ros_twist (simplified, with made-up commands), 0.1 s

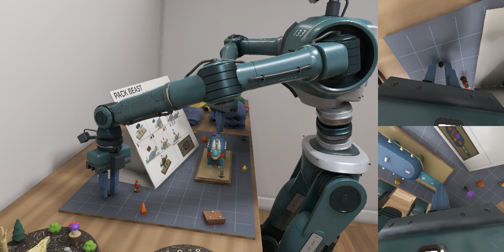R 326 -113 110, 0 0 -100, 74 -68 0, 0. L 590 302 25, 1 0 -100, -50 -87 0, 22. Base. Camera 281 1112 461, 12 -95 -28, -99 -15 7

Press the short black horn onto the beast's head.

right_twist: {linear: {x: 0.000, y: 0.000, z: 0.000}, angular: {x: 0.00, y: 0.00, z: 0.00}}
right_gripper: {position: 0.000}
left_twist: {linear: {x: 0.000, y: 0.000, z: 0.000}, angular: {x: 0.00, y: 0.00, z: 0.00}}
left_gripper: {position: 0.022}
cmd_vel: {linear: {x: 0.000, y: 0.000}, angular: {z: 0.00}}
